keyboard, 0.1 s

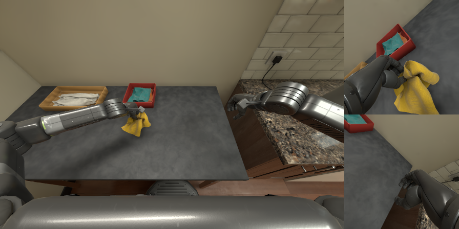R 282 421 327, 0 100 0, -14 0 99, 34, tips 15 22 124, 21 71 125, 4 71 125, -12 71 121, -27 74 109. L -218 552 402, 0 100 0, 0 0 -100, 0, tips 18 -40 124, 25 -55 125, 5 -53 126, -12 -50 122, -27 -51 109. Base. Head 0 53. Camera 594, 0 80 60, 100 0 0

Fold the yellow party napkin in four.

L> f2 w4
